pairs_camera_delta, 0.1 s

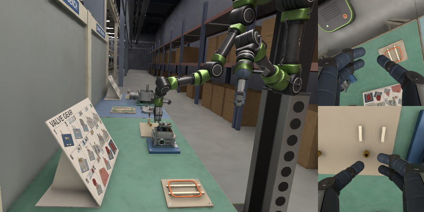R -17 83 1319, -9 98 18, 26 20 -94, 23, tips 0 -20 145, 12 19 147, -12 20 147. L 295 -13 770, -6 98 19, -39 15 -91, 20, tips 0 19 145, 12 -18 146, -12 -18 147. Base. Camera 437, 6 -98 -19

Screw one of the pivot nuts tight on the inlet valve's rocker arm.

R: position x=-12 y=+14 z=+14 rotation rx=+2.6 ry=-22.6 rz=-6.3 grip=-1 thumb thumb_x=+0 thumb_y=+1 thumb_z=+0 index index_x=+0 index_y=-1 index_z=+0 middle middle_x=+0 middle_y=-1 middle_z=+0 | L: position x=+0 y=+0 z=+0 rotation rx=+0.0 ry=+0.0 rz=+0.0 grip=-1 thumb thumb_x=+0 thumb_y=+0 thumb_z=+0 index index_x=+0 index_y=+0 index_z=+0 middle middle_x=+0 middle_y=+0 middle_z=+0 | base forward=+0 left=+0 turn_left=+0.0
